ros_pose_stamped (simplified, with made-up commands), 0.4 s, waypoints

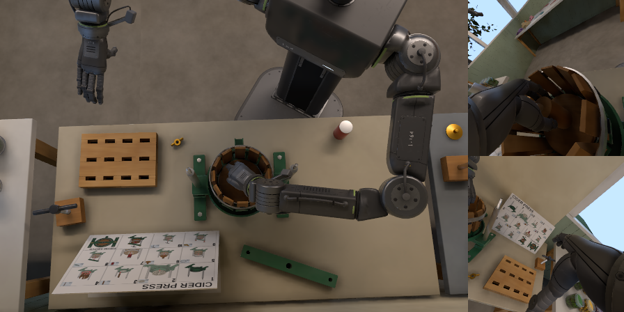R 433 -399 1140, 10 4 -99, 94 34 10, 81, tips 13 -31 89, 18 110 90, 3 111 91, -10 111 88, -26 106 69. L 449 -6 921, -1 2 -100, 22 97 2, 36, tips 11 -19 106, 22 -66 106, 2 -69 105, -9 -34 55, -18 -33 50. Base. Camera 619 60 2048, -18 -10 -98, -50 87 0
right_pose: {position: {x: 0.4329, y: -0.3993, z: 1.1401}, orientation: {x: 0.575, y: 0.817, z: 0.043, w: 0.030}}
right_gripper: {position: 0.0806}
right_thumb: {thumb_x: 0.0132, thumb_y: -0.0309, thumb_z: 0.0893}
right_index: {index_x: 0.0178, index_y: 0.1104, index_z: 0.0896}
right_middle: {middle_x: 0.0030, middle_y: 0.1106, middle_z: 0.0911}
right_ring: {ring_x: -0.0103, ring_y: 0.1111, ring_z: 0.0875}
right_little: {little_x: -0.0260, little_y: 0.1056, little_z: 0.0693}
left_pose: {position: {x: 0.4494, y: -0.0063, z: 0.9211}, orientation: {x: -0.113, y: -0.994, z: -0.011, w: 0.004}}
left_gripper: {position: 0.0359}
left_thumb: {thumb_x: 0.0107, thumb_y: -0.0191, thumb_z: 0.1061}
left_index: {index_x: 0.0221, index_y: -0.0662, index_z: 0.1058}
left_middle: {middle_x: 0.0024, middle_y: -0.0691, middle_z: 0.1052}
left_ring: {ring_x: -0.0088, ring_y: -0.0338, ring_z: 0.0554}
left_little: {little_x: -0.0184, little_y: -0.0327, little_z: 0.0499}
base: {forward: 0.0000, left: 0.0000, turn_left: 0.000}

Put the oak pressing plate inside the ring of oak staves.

right_pose: {position: {x: 0.4328, y: -0.3992, z: 1.1402}, orientation: {x: 0.575, y: 0.817, z: 0.042, w: 0.031}}
right_thumb: {thumb_x: 0.0132, thumb_y: -0.0311, thumb_z: 0.0892}
right_index: {index_x: 0.0181, index_y: 0.1100, index_z: 0.0902}
right_middle: {middle_x: 0.0034, middle_y: 0.1100, middle_z: 0.0907}
right_ring: {ring_x: -0.0103, ring_y: 0.1110, ring_z: 0.0876}
right_little: {little_x: -0.0260, little_y: 0.1058, little_z: 0.0692}
left_pose: {position: {x: 0.4494, y: -0.0064, z: 0.9101}, orientation: {x: -0.112, y: -0.994, z: -0.011, w: 0.003}}
left_gripper: {position: 0.0211}
left_thumb: {thumb_x: 0.0121, thumb_y: -0.0413, thumb_z: 0.1006}
left_index: {index_x: 0.0204, index_y: -0.0572, index_z: 0.1046}
left_middle: {middle_x: 0.0026, middle_y: -0.0575, middle_z: 0.1028}
left_ring: {ring_x: -0.0088, ring_y: -0.0339, ring_z: 0.0553}
left_little: {little_x: -0.0182, little_y: -0.0327, little_z: 0.0497}
base: {forward: 0.0000, left: 0.0001, turn_left: 0.000}
